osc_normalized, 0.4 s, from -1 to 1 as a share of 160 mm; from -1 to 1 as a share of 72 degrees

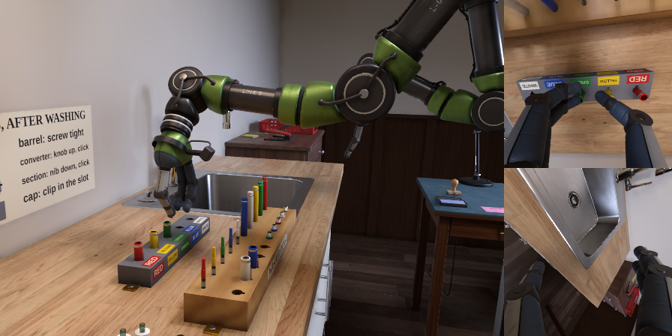R 393 -339 201, 67 -27 -70, 64 -27 72, 126, tips 0 -75 146, 12 74 147, -12 74 147. L 638 264 112, -1 -6 -100, 14 99 -6, 20, tips 0 19 146, 12 -18 147, -12 -18 147. Base. Camera 260 1032 365, 27 -94 -20, -96 -28 2

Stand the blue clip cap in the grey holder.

[0.000, 0.000, 0.000, 0.000, 0.000, 0.000, -1.00, 0.000, 0.000, 0.000, 0.000, 0.000, 0.000, 0.000, 0.000, 0.000, -0.489, 0.244, 0.053, 0.022, -0.004, -0.017, 0.69, 0.000, 0.000, 0.000, 0.000, 0.000, 0.000, 0.000, 0.000, 0.000, 0.000, 0.000, 0.000]
